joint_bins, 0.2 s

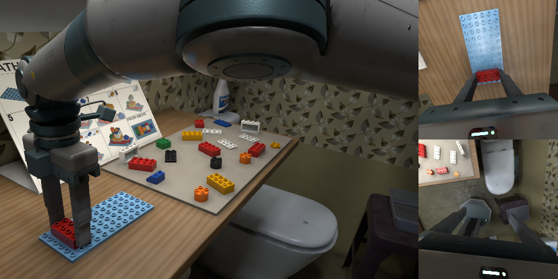R joints 124 41 -83 122 -53 100 -94, 405 -169 322, 0 0 -100, 0 -100 0, 128. L joints -42 108 20 81 107 -69 -79, 507 691 26, 0 1 -100, -97 -23 0, 62. Torso joints 676. Camera 32 829 385, 66 -65 -38, -68 -73 5

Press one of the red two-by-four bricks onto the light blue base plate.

128 128 128 127 128 128 128 255 125 128 129 127 129 131 127 104 128
